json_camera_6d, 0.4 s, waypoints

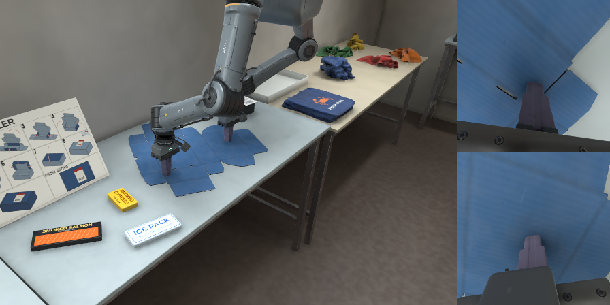R -3 -61 1689, -5 86 51, 64 -36 68, 0. L -232 70 1442, -5 86 51, -62 37 -69, 0. Base. Camera 818, 5 -86 -51
{"right": {"position": [-0.003, -0.061, 1.689], "rotation": [-0.771, -0.356, 0.528, 0.635, -0.362, 0.682], "gripper": 0.000}, "left": {"position": [-0.232, 0.070, 1.442], "rotation": [0.781, 0.353, -0.515, -0.622, 0.372, -0.689], "gripper": 0.000}, "base": [0.000, 0.000, 0.000]}

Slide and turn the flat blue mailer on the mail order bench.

{"right": {"position": [-0.040, -0.076, 1.716], "rotation": [-0.947, -0.199, 0.251, 0.317, -0.468, 0.825], "gripper": 0.004}, "left": {"position": [-0.147, 0.094, 1.415], "rotation": [0.957, 0.184, -0.222, -0.285, 0.475, -0.833], "gripper": 0.000}, "base": [0.000, 0.000, 0.000]}
